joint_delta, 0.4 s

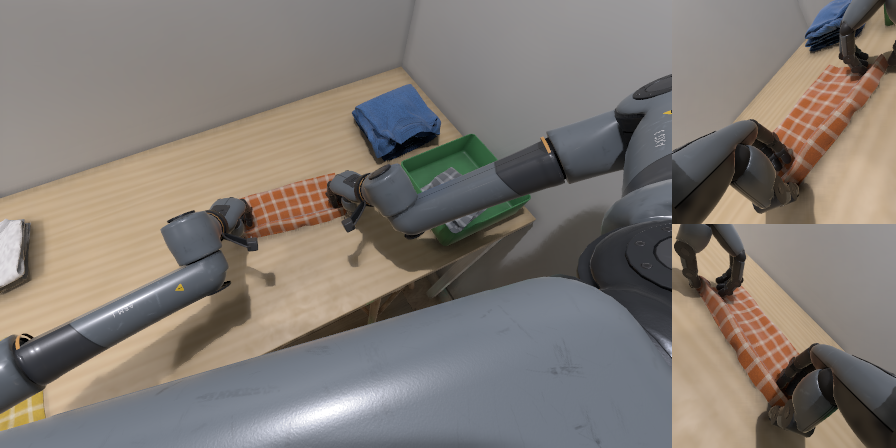R joints 55 65 -105 116 -1 -40 94, 468 -132 22, 1 -1 -100, 92 38 1, 25, tips 17 26 124, 25 67 125, 6 68 125, -14 68 121. L joints 21 53 -66 116 5 -55 66, 469 106 23, 0 0 -100, -96 27 0, 26, tips 17 -26 124, 25 -68 125, 6 -68 125, -14 -68 121. Torso joints 706. Base. Camera 111 -17 661, 44 -12 -89, -26 -96 0

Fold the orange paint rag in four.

R500500500500500500500488t500505500i499491500m500494500r500493500 L500500500500500500500488t500494500i500506500m500507500r500506500 B500500500
